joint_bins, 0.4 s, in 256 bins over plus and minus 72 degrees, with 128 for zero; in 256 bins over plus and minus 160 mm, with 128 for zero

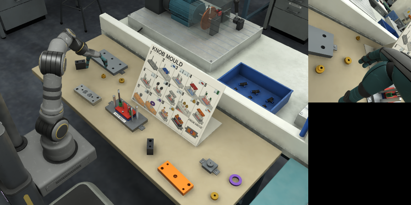R joints -13 16 35 100 -50 71 104, 439 217 127, 2 1 -100, 79 -61 1, 77, tips 13 -6 105, 17 84 106, 4 84 106. Torso joints 487. Base. Camera -245 -883 1151, 49 50 -71, 71 -70 0

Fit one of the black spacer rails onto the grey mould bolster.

104 159 126 91 116 144 130 244 128 128 128 128 128 128 128 128 128 128 128 128 128
